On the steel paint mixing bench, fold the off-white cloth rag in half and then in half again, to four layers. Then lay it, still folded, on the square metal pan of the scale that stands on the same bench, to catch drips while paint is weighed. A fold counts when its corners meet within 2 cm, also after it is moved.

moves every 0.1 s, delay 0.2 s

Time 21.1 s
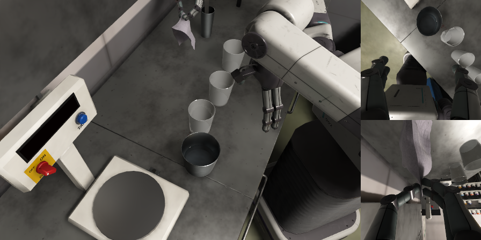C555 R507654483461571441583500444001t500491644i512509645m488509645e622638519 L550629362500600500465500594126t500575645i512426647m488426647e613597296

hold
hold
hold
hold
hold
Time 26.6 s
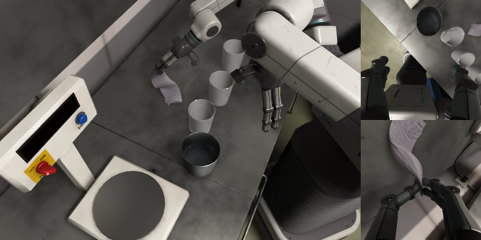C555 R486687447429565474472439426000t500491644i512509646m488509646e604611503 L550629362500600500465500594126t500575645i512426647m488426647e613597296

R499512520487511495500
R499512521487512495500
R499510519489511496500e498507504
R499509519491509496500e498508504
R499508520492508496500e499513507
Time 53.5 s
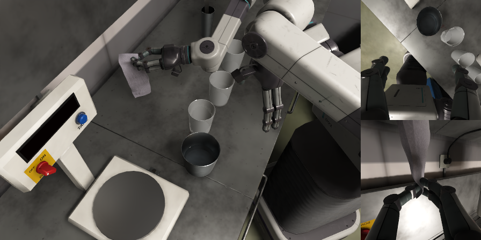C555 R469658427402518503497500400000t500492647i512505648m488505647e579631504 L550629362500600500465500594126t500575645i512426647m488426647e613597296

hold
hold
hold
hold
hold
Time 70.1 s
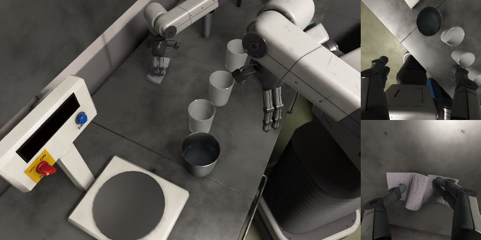C555 R483705468500600499492499400058t500461645i512536646m488537646e574625498 L551629362500600500465500594126t500575645i512426647m488426647e613597296

Rt500510498i500492499m500491499
Rt500507499i500493499m500493499
Rt500503500i500496500m500495500
R502499500t500501501
Rt500498501i500501501m500500501
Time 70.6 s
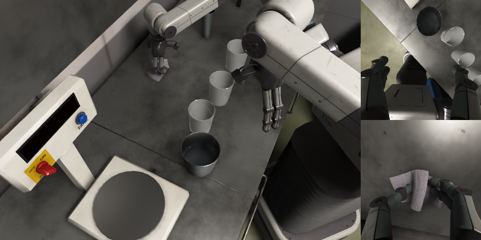C555 R483705468500600498492498400032t500476643i512525645m488525645e574625498 L550629362500600500465500594126t500575645i512426647m488426647e613597296

Rt500495502i500504502m500504502
Rt500493502i500505502m500505502
Rt500493502i500505501m500506502
Rt500494501i500503500m500506501
Rm500506501
Rt500496501
Rm500505501
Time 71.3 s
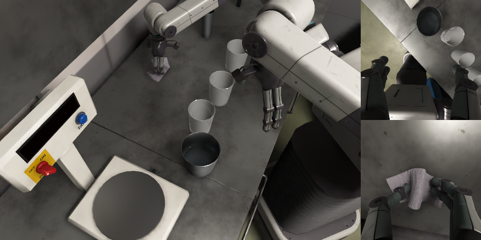C555 R483705468500600498492498400041t500470645i512529647m488528646e574625498 L551629362500600500465500594126t500575645i512426647m488426647e613597296

hold
Rt500499500
hold
Rm500502500
Rt500502500i500498500m500498500
Rt500503500
Rt500508498i500494499m500494499
Rt500512497i500491498m500491498
Rt500511497i500491498m500491498
Rt500509498i500493499m500492499
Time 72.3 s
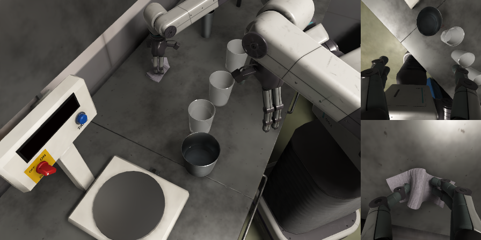C555 R483705468500600498492498400038t500472645i512527646m488528646e574625498 L551629362500600500465500594126t500575645i512426647m488426647e613597296

Rt500506499i500494499m500494500
Rt500505499i500495499m500494500
Rt500503500i500496500m500496500
Rt500500501i500498501m500499501
Ri500500501
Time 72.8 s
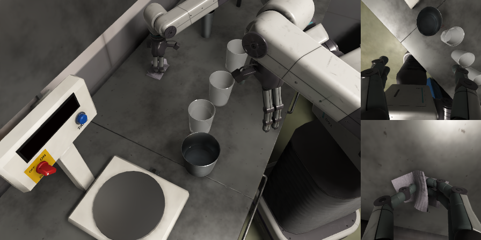C555 R483705468500600498492498400016t500484642i512517644m488517644e574625498 L551629362500600500465500594126t500575645i512426647m488426647e613597296

R502496500t500497502i500502501m500503502
R502494500500501500500t500493502i500506501m500506502
R501494500500503500500t500491502i500508501m500507501
R501495500500506501500t500495501i500505501m500504501
R501497500500508501500
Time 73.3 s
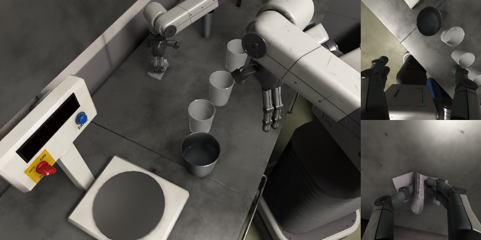C555 R483704468500600498491498400023t500480645i512519646m488520646e574625498 L550629362500600500465500594126t500575645i512426647m488426647e613597296

R502498501500508500500t500502500i500498500m500497500
R502499501m500498500
R501500500t500506499i500495499m500495499
Rt500501500i500499500m500499500
Rt500504499i500497499m500496499
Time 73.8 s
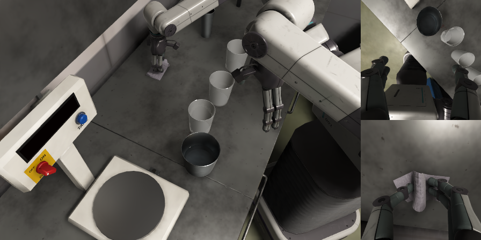C555 R483704469500600498481498402026t500478645i512521646m488521647e574625498 L550629362500600500465500594126t500575645i512426647m488426647e613597296

R502498500t500499500i500501500m500501500
Rm500499500
Rt500503500i500498500m500497500
Rt500508498i500494499m500494498
Rt500510497i500492498m500493498
Rt500498501i500502501m500501501
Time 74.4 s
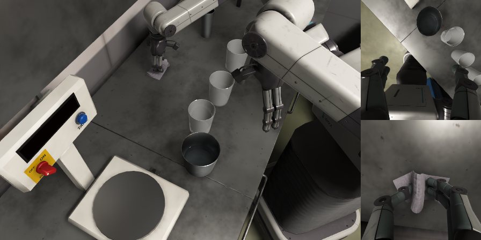C555 R483705469500600498481498402020t500481645i512519646m488518646e574625498 L550629362500600500465500594126t500575645i512426647m488426647e613597296

Rt500499501i500500501m500499501
Rt500502500i500498500m500497500
Rt500508497i500493498m500493498
Rt500508497i500493498m500493498
Rt500506498
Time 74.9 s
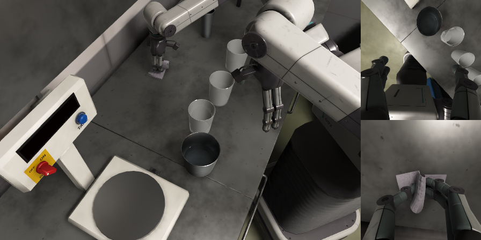C555 R483705469500600498481498402011t500486644i512515646m488513646e574625498 L550629362500600500465500594126t500575645i512426647m488426647e613597296

Rt500505499i500496499m500496499
Rm500496499
Ri500495499m500495499
Rt500506498
Ri500494498m500494498
hold
Ri500494498
Rm500494498
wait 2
R502487498t500507498
R502475496501500500500
R501466493
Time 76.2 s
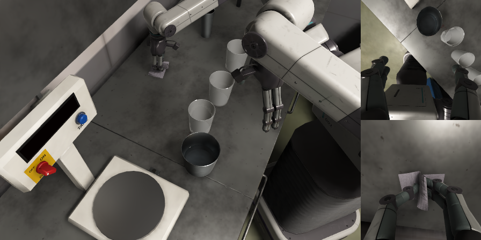C555 R483705469500600498481498402004t500490643i512512646m488510646e574625498 L550629362500600500465500594126t500575645i512426647m488426647e613597296

R501465490t500507497i500493497m500493497e497485488
R500466483498502501500
R499468474495503502500
R498472463491503502500
R497476455488504503500
